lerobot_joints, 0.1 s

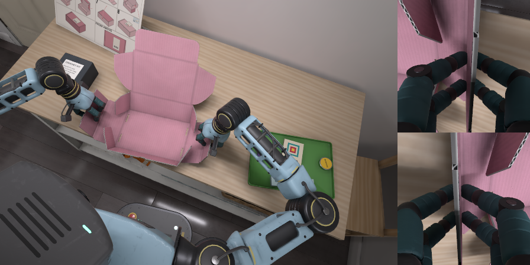R joints 73 58 -71 115 91 -86 -35, 429 -171 80, -1 24 -97, -1 97 24, 0, tips 19 -12 129, 19 3 129, -19 3 129, -19 -12 130. L joints 67 66 -66 116 93 -87 -42, 426 220 80, 0 -24 -97, 0 97 -24, 0, tips 18 13 129, 19 -2 130, -19 -2 128, -19 13 130. Torso joints 614. Base. Camera 123 -167 862, 38 3 -92, 22 -97 6
{"right_j1.pos": 72.5, "right_j2.pos": 58.3, "right_j3.pos": -71.3, "right_j4.pos": 115.3, "right_j5.pos": 91.5, "right_j6.pos": -86.0, "right_j7.pos": -35.1, "right_grip.pos": 0, "right_thumb_x.pos": 18.7, "right_thumb_y.pos": -11.8, "right_thumb_z.pos": 129.4, "right_index_x.pos": 18.6, "right_index_y.pos": 3.1, "right_index_z.pos": 129.0, "right_middle_x.pos": -18.6, "right_middle_y.pos": 3.1, "right_middle_z.pos": 129.3, "right_ring_x.pos": -18.6, "right_ring_y.pos": -11.8, "right_ring_z.pos": 129.6, "left_j1.pos": 67.5, "left_j2.pos": 66.1, "left_j3.pos": -65.7, "left_j4.pos": 115.7, "left_j5.pos": 93.0, "left_j6.pos": -86.7, "left_j7.pos": -42.3, "left_grip.pos": 0, "left_thumb_x.pos": 18.3, "left_thumb_y.pos": 12.9, "left_thumb_z.pos": 129.3, "left_index_x.pos": 18.6, "left_index_y.pos": -2.0, "left_index_z.pos": 130.2, "left_middle_x.pos": -18.6, "left_middle_y.pos": -2.3, "left_middle_z.pos": 127.9, "left_ring_x.pos": -18.6, "left_ring_y.pos": 12.7, "left_ring_z.pos": 130.2, "t1.pos": 613.7, "forward.pos": 0.0, "left.pos": 0.0, "turn_left.pos": 0.0}

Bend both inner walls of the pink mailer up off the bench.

{"right_j1.pos": 72.5, "right_j2.pos": 58.3, "right_j3.pos": -71.3, "right_j4.pos": 115.3, "right_j5.pos": 91.4, "right_j6.pos": -86.0, "right_j7.pos": -35.1, "right_grip.pos": 4, "right_thumb_x.pos": 18.7, "right_thumb_y.pos": -15.9, "right_thumb_z.pos": 129.4, "right_index_x.pos": 18.6, "right_index_y.pos": 7.1, "right_index_z.pos": 129.0, "right_middle_x.pos": -18.6, "right_middle_y.pos": 7.1, "right_middle_z.pos": 129.3, "right_ring_x.pos": -18.6, "right_ring_y.pos": -15.8, "right_ring_z.pos": 129.6, "left_j1.pos": 67.4, "left_j2.pos": 66.0, "left_j3.pos": -65.7, "left_j4.pos": 115.7, "left_j5.pos": 93.0, "left_j6.pos": -86.6, "left_j7.pos": -42.5, "left_grip.pos": 4, "left_thumb_x.pos": 18.3, "left_thumb_y.pos": 16.9, "left_thumb_z.pos": 129.3, "left_index_x.pos": 18.6, "left_index_y.pos": -6.0, "left_index_z.pos": 130.2, "left_middle_x.pos": -18.6, "left_middle_y.pos": -6.4, "left_middle_z.pos": 127.9, "left_ring_x.pos": -18.6, "left_ring_y.pos": 16.7, "left_ring_z.pos": 130.2, "t1.pos": 613.6, "forward.pos": -0.1, "left.pos": 0.0, "turn_left.pos": 0.0}
